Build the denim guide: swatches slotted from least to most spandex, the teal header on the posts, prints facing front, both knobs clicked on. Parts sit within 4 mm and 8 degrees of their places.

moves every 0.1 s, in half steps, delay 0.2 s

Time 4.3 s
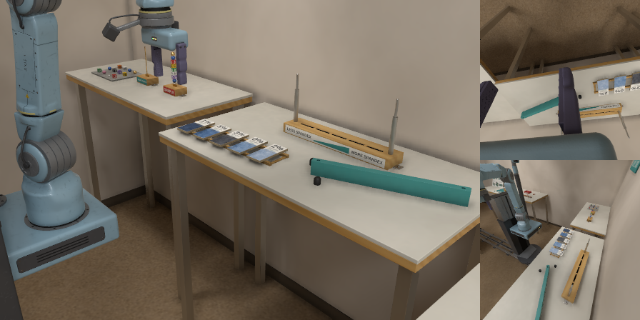C524 R461564492500600501434499575072e388525528

hold
B505500500
B516500500
B531500500
B544500500
B552500500
B555500500
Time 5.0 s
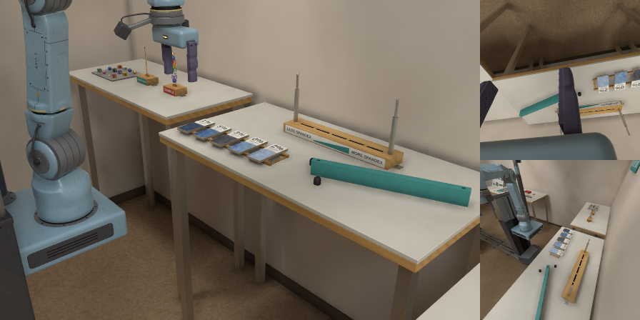C524 R472564501500600501434499575072e397525536

B550500500
B541500500
B525500500
hold
hold
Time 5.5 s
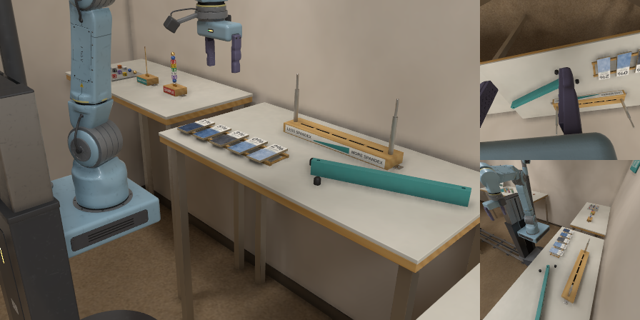C524 R489564516500600501434499575072e415525552

hold
hold
hold
hold
hold
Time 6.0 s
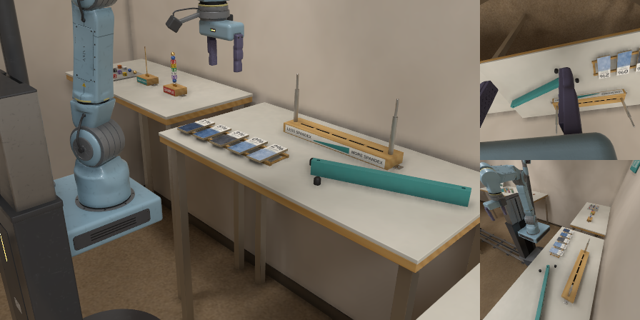C524 R488564515500600501434499575072e415525552

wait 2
R500502500e497490501
Re497480501
Re497472501
Re497468501
Re497464501
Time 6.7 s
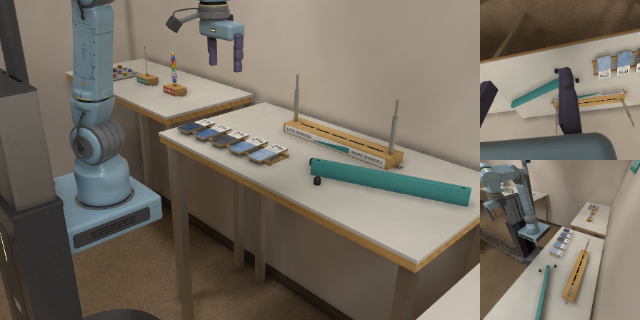C524 R488564515500600501434499575072e415521552

Re497462501
Re498460499
Re500458500
Re502460501
Re502462501
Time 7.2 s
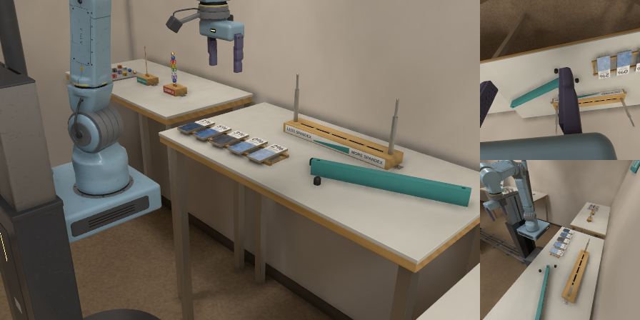C524 R488564515500600501434499575072e414511552

R500500500e503466499
Re503472499
R500498500e503478499
Re501484498
hold
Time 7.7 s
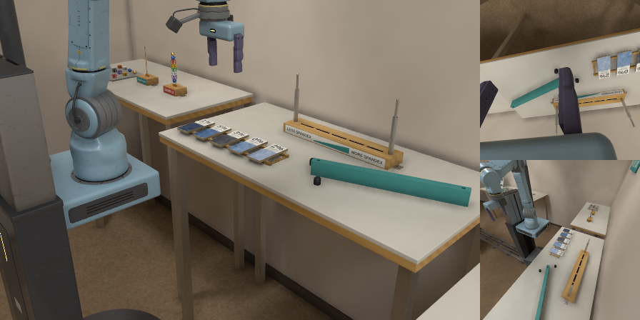C524 R488564515500600501434499575072e415502552

hold
hold
hold
hold
R505510512502512501500
R508522526501526503500
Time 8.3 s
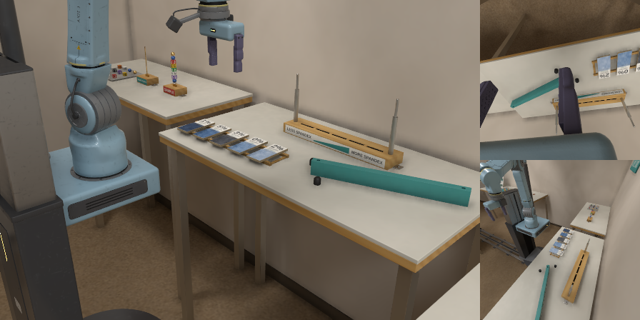C524 R488564515500600501434499575072e415501552

R516540547503544505500
R521554564504560506494
R523562573504568506500
R523560573502568507500
R523558571499568508500
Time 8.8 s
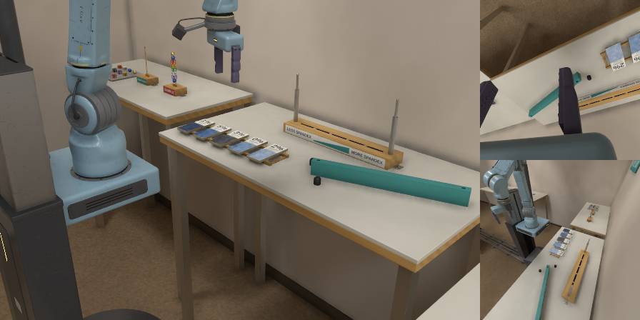C524 R492575529496600505473495596066e419502552

R523560571499570508500
R522560568498568508500
R522560570495568509500
R524558569495568509500
R524560569493570508500
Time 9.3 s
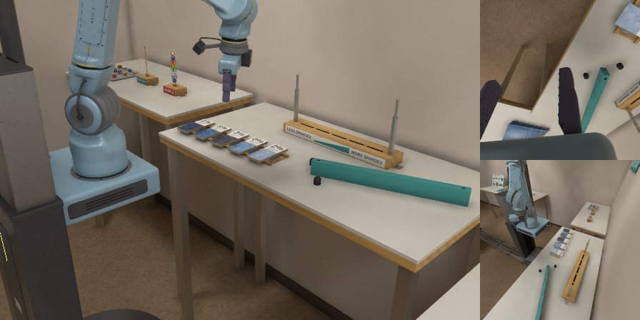C524 R497590546492600506529497596066e429504553

R523560571491570510500
R525560571489570509500
R525562571487572506500
R523562571486572504500
R523560571484572503500
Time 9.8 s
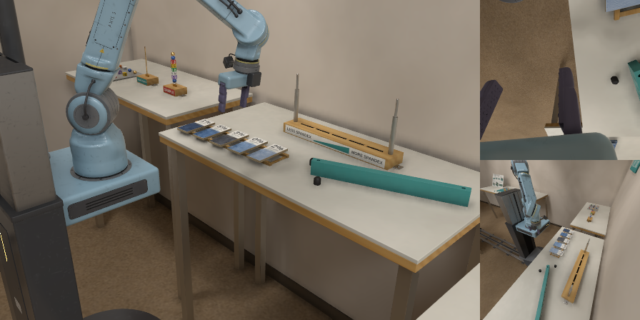C524 R504608567486599503585510553066e445509560

R525562571482572503500
R526566576480576502500
R525568578479576500500
R527566578478576495500
R527564574477574493500
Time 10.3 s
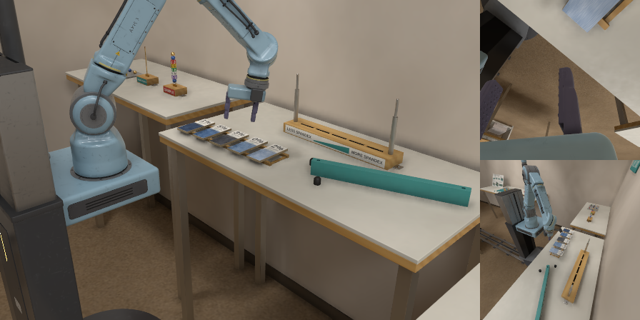C524 R511626587484599495598516484066e460520578

R525564571478572491500
R522554562482562492500
R516536541487542494500
R510520522493524496500
R503506509497510497500
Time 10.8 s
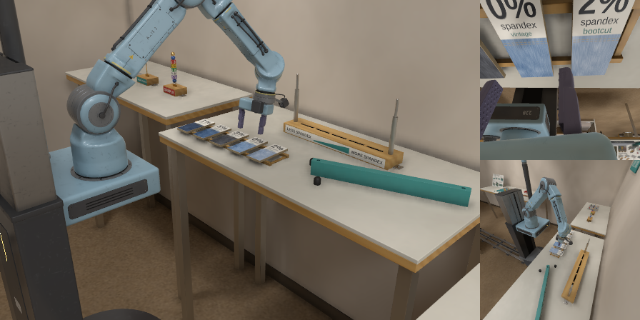C524 R517640603484598487575503434066e466534600

R499500502
hold
hold
hold
hold
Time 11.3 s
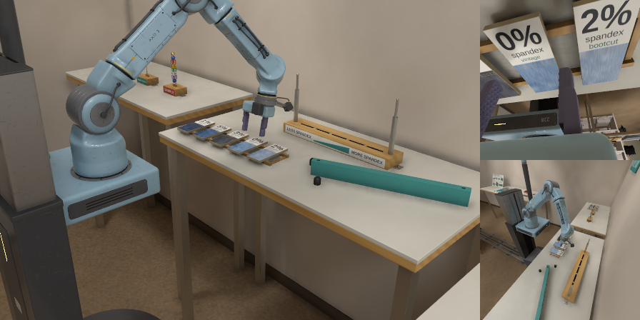C524 R517642605485598485570500428066e466535602

R501500498
hold
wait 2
R494514500
R489530501
R489544503
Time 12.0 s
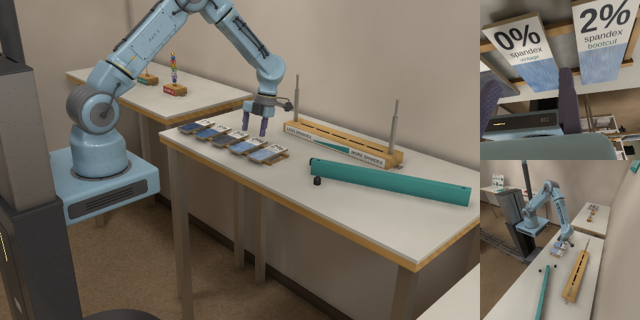C524 R516644605485598485570500429066e466535602

R491546503
R492534504
R495522503500500500460
R497510503500500500460
R499504502502500501460
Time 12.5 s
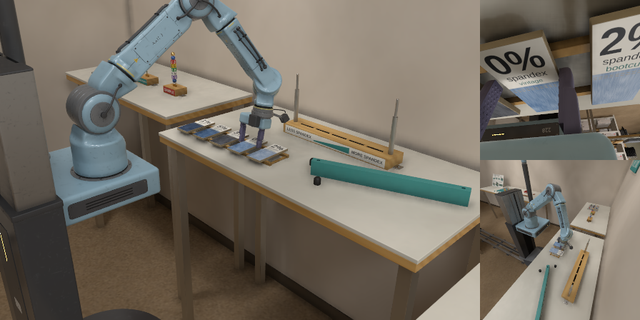C524 R514653606485598485570500428066e469540605

R499500502502500501460
R500500500500500500490
R500500500500500500490
R500500500500500500490
hold
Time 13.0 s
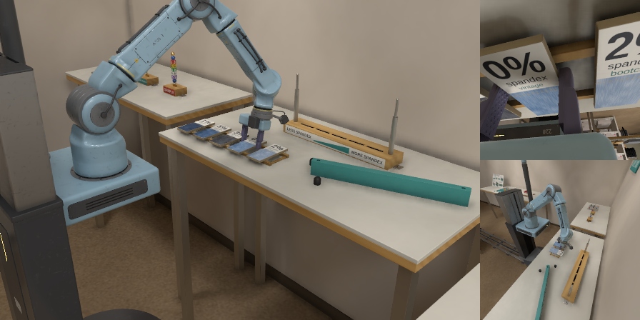C524 R514653606485598485570500428055e469540605

hold
R500494500
R500486500502500501500
R505472504509498499500
R512462508520498498500
R518456514534496498500
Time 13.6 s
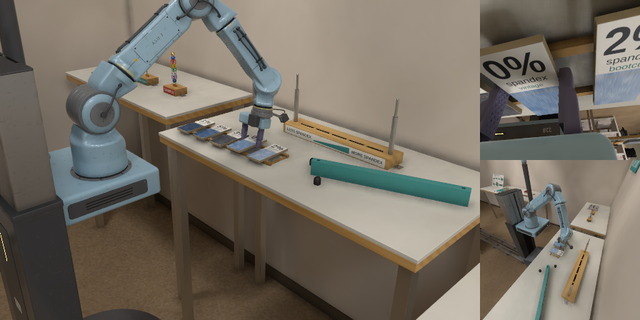C524 R515650606485598488570502429055e468538603

R525452519549496499500
R531450522558494498500
R534448524563494495500
R536446526566494496500e532496382
R536446526567494494500e533508385
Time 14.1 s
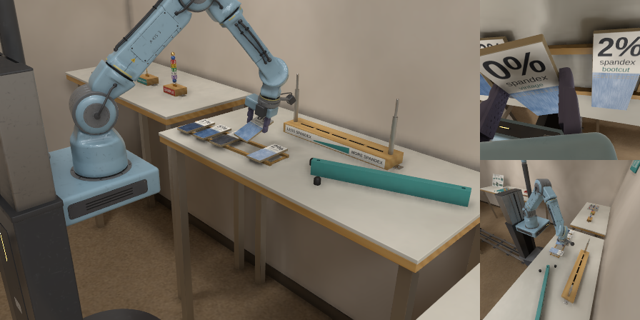C524 R523636613487592537574533442055e472530580

R538450525562496491500e530516400
R542456526554502482500e525520416
R550466529545512472500
R552478527533520464500
R543488522519520466500
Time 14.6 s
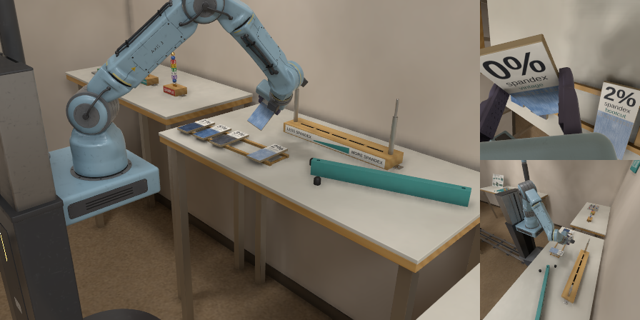C524 R533624619499567574579546460055e479534555

R531496514511518474500e509516459
R525498512507516479500e513522454
R526498511505516478500
R524498510504516480500
R520498511506514483500e513526466
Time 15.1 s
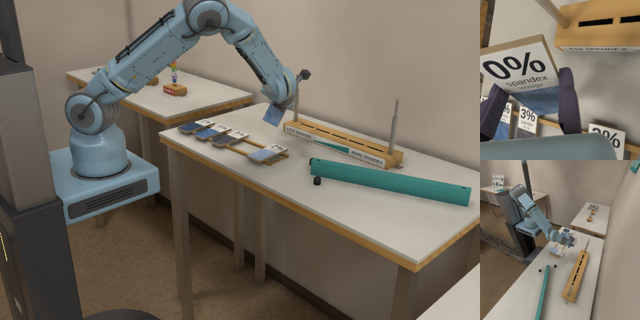C524 R543622623528555579581530450055e482539543

R517498507505510485500e506512494
R514498509504510487500
R517496507504510487500
R518496508503512484500
R519496506503512484500
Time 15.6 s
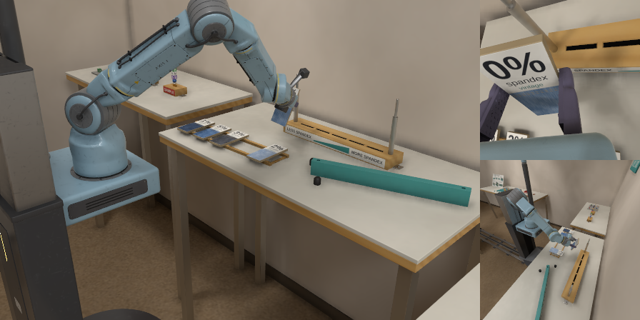C524 R548622626545546577579520442055e484541543

R520494509504512482500
R533494515509520473500
R548494522510528463500
R549498524507526466500
R541502522505518477500
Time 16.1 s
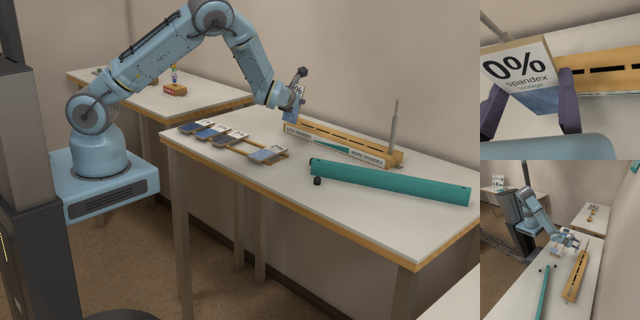C524 R557621630568528568570506429055e484540559

R531504521504510489500
R523508520
R515506513501500498500
R508504507
R503502503
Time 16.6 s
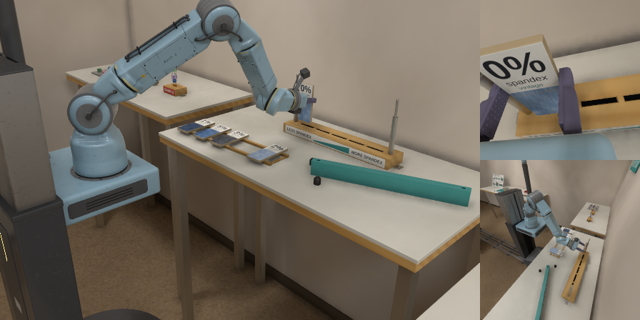C524 R564622634574521564565502424055e488546568

hold
hold
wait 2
R501504503
R503508503
R505510504
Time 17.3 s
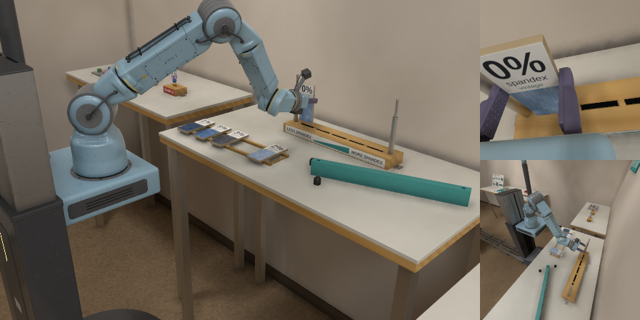C524 R564622634574521564566502425055e488547568

R505508504
R503508503
R501510503
R502512501
R500512500
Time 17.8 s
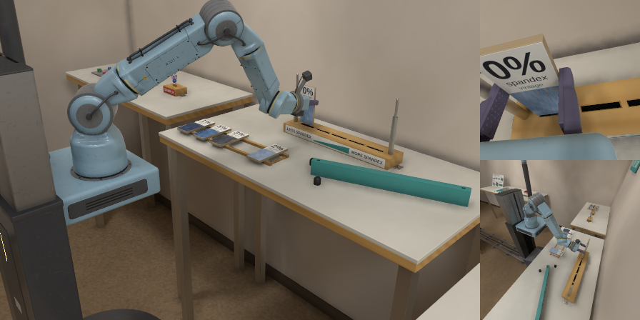C524 R565625635574521564566502425055e489549569

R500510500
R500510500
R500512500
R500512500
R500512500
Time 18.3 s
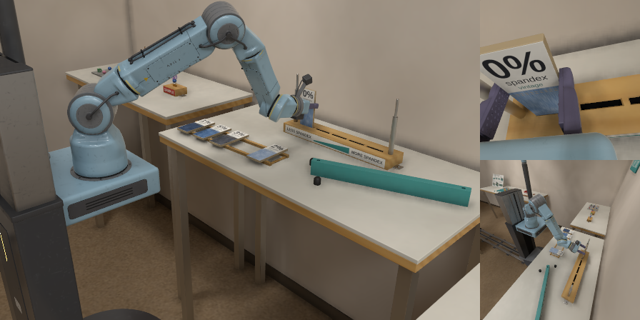C524 R565628635574521564566502425055e491551570

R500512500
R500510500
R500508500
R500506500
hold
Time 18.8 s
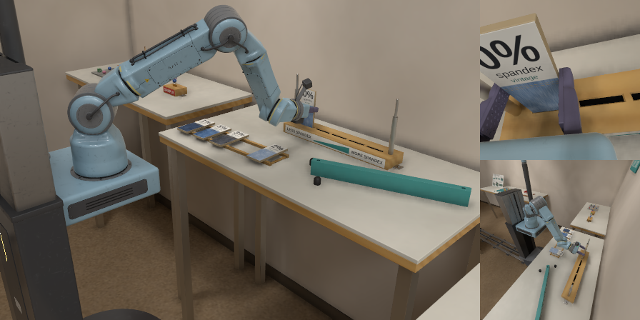C524 R565631635574521564566502424055e492553570

hold
hold
R500500500502500501510
R500500500502500501504
R501496498500500500500
R500488500e498492493
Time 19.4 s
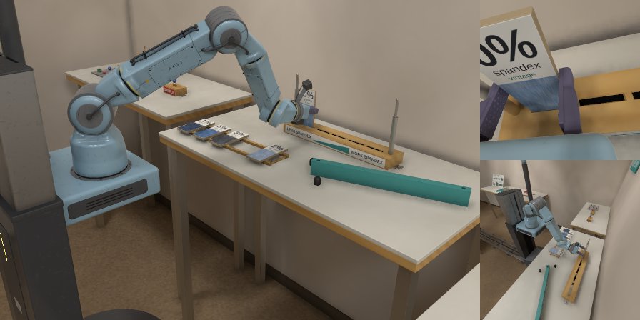C524 R565631635574520565566502424059e492554570

R500468500e490478491
R500450500e480464491
R500432500e471454493
R497434501499500502500e469452492
R484462503496498507500
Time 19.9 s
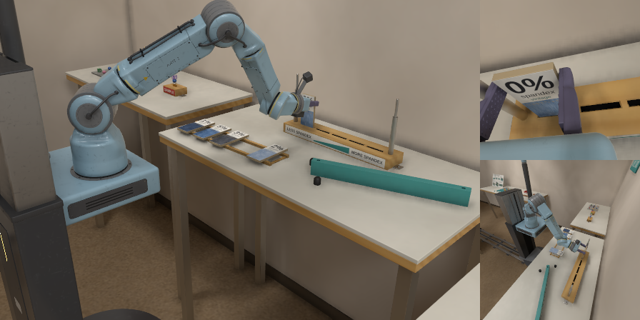C524 R565619635574521564565502424059e488547568

R464498507489496513500
R434522515481494525500
R399534526473488538509
R386536526468486542500e448448530
R386538520466486546500e446452537
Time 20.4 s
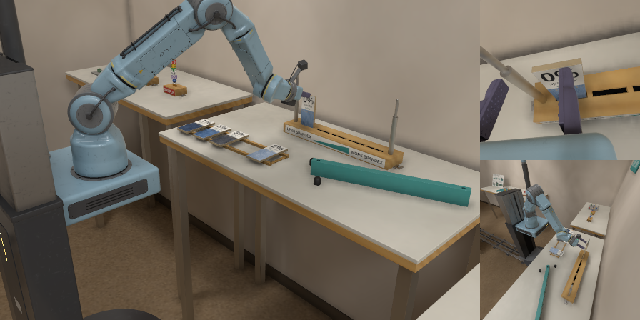C524 R552620638565541564569505427062e480535570

R386536520466488546500e455464528
R384538521466490546500e474478510
R383536519462492545500
R385534517460494540500e497498503
R385534518457496536500e501506517
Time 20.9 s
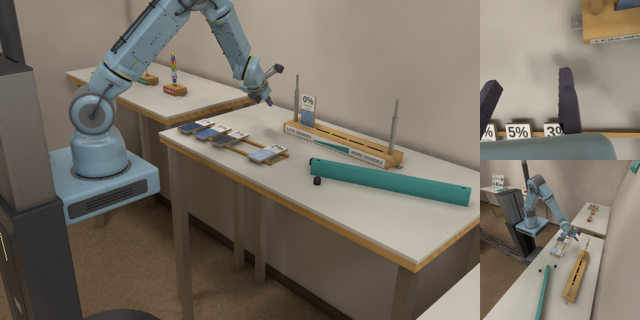C524 R517630644529583547573512432066e470527576

R386534516454498533500e507514532
R386532516454500533500e512522540
R386530516454502533500e519534546
R388528516454500531500e528546549
R394526516455500530500e535556549
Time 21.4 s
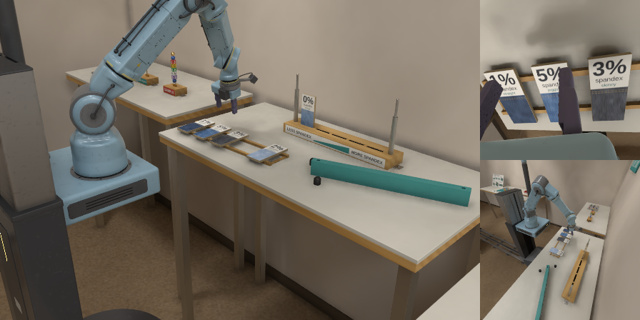C524 R490638648503599512571506429066e471531584

R419520512465500522500e531554541
R449514509479500514500e523540526
R474506502489500509500e513522513
Re505508504
hold
